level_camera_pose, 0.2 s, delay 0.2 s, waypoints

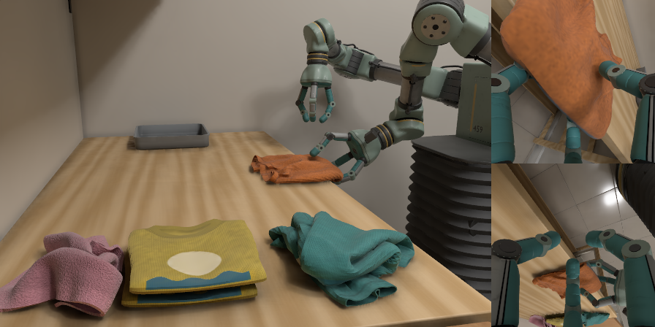R 197 193 1315, -6 98 -20, 72 -10 -69, 34, tips 0 -25 146, 22 13 147, -22 12 146. L 185 281 1078, -89 42 -17, -41 -91 -7, 67, tips 0 41 147, 36 -21 147, -36 -21 147. Base. Camera 289, 0 24 97, 100 0 0
R549548579494598480572490431034t500500500i500500500m500500500 L546570520411542483459409493067t500500500i500500500m500500500 B500500500

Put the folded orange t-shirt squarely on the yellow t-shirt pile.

Ri500501500m500501500 L546570519411543483458410493056t500494499i493504498m508504498
